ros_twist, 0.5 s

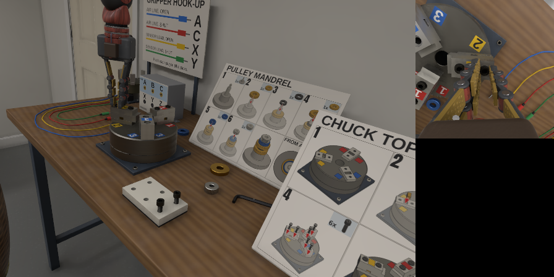R 507 -152 151, 0 0 -100, -26 97 1, 14. Camera -149 -656 408, 87 28 -41, 35 -93 11

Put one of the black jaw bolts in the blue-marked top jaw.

twist: {linear: {x: 0.001, y: -0.001, z: 0.000}, angular: {x: 0.00, y: -0.01, z: -0.47}}
gripper: {position: 0.027}
